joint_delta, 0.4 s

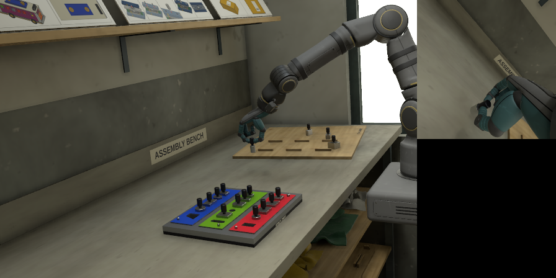R joints 37 18 60 110 -54 33 56, 520 115 101, 2 -1 -100, 100 0 2, 3, tips 15 26 90, 15 47 92, 6 37 53. Torso joints 442. Base. Camera -134 1381 433, 52 -83 -21, -85 -51 -10

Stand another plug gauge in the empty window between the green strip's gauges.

R270511492487414630733497t501506498i501495497m500500500 B500500500
